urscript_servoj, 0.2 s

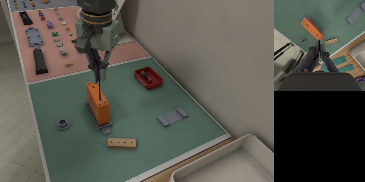R joints -55 112 73 111 64 96 74, 646 -43 209, 1 1 -100, 71 -71 0, 2. Torso joints 599. Base. Camera 499 -463 551, 40 63 -66, 88 -47 9
servoj([-0.9604, 1.9544, 1.2828, 1.9410, 1.1208, 1.6836, 1.2935])
rq_move(251)
set_torso([0.599])
set_base([0.000, 0.000, 0.0000])

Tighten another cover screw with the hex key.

servoj([-0.9699, 1.9670, 1.2865, 1.9484, 1.1083, 1.6769, 0.7911])
rq_move(255)
set_base([0.000, 0.000, 0.0001])
